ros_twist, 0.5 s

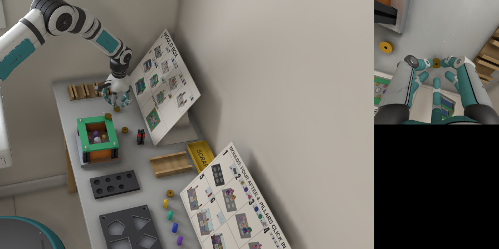R 596 300 52, -1 0 -100, 55 83 -1, 38, tips 0 -27 147, 26 -8 146, 16 22 147, -16 22 147, -26 -8 146. Base. Camera 204 -952 1335, 36 60 -72, 92 -36 15

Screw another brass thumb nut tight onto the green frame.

twist: {linear: {x: -0.001, y: 0.000, z: -0.013}, angular: {x: 0.00, y: 0.00, z: 0.05}}
gripper: {position: 0.038}
thumb: {thumb_x: 0.000, thumb_y: 0.000, thumb_z: 0.000}
index: {index_x: 0.000, index_y: 0.000, index_z: 0.000}
middle: {middle_x: 0.000, middle_y: 0.000, middle_z: 0.000}
ring: {ring_x: 0.000, ring_y: 0.000, ring_z: 0.000}
little: {little_x: 0.000, little_y: 0.000, little_z: 0.000}
cmd_vel: {linear: {x: 0.000, y: 0.000}, angular: {z: 0.000}}
